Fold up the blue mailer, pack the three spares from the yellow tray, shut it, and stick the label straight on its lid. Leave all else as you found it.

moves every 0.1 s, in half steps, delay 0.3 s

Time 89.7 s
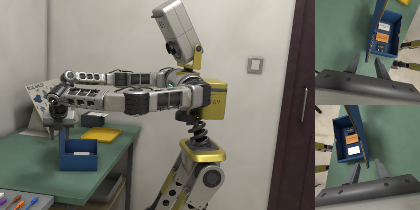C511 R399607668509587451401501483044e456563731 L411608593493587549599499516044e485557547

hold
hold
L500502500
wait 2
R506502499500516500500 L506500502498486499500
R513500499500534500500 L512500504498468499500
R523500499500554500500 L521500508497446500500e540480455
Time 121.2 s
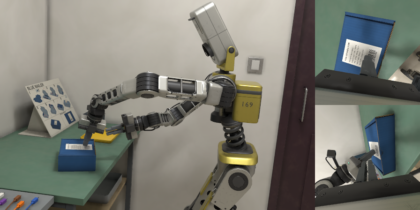C511 R450611639406528480527596506006e530605716 L429627634471594519594524524000e494547579

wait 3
L498502499
hold
hold
R509472509500500500540 L498462496500500500540
R517446514500500500540 L497422488500500500540
R520442514500500500537 L492404467500500500540
R515454513e506504502 L487410446500500500521e519460462
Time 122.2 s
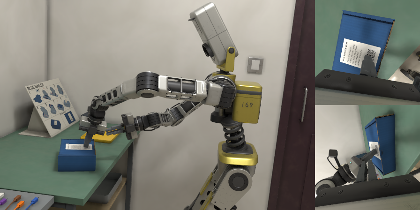C511 R450611639406528480527596506006e530605715 L429627635471594519594524524000e494547579

R507472507e511512495 L486424444
R503490502e506508495 L491442454
L494468474
R500500500 L497488490
hold
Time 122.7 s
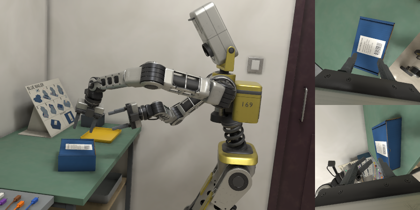C511 R454599642406528480527596506060e530605718 L427605624471594519594524524060e498537571

hold
hold
hold
hold
hold
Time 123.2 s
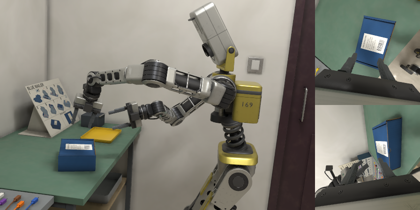C511 R454598642406528480527596506060e531606717 L426600621471594519594524524060e499535569

hold
hold
hold
hold
hold
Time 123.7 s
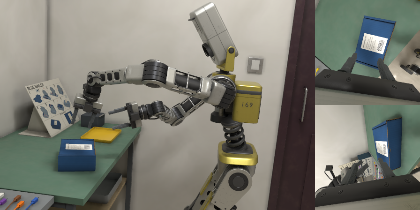C511 R454598642406528480527596506060e531606717 L426600621471594519594524524060e499535569

done
